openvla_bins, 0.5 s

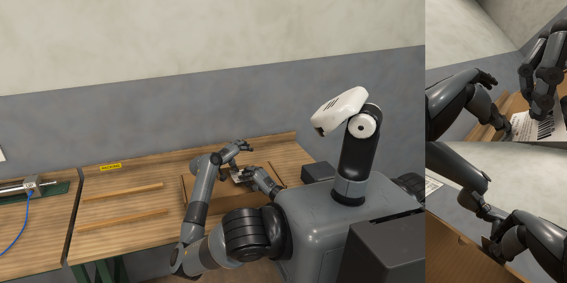R 122 146 1164, -58 5 81, -33 -93 -17, 7, tips 16 31 124, 24 56 126, 6 54 123, -13 53 121. L 126 75 1243, 56 35 75, -50 87 -4, 88, tips 17 4 124, 28 -100 125, 6 -100 125, -17 -100 121. Base. Camera 1688, -5 -87 -50

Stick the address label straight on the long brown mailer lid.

128 128 128 128 128 128 95 129 119 128 129 133 128 128 133 128 128 133 128 128 128 128 128 128 128 254 128 130 128 128 128 128 128 128 128 128 128 128 128 128 128
